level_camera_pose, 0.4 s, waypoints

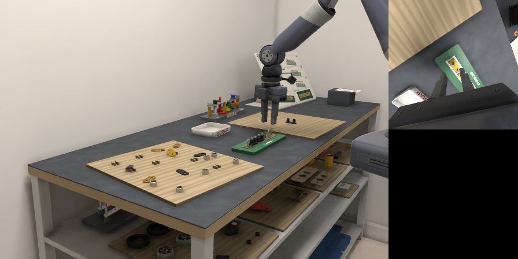R 264 309 1329, 0 100 0, 61 0 -79, 32. Base. Camera 381, 0 25 97, 100 -1 0
R566577582500600500561500421032 B500500500

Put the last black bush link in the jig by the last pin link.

R579577603500600500520500402032
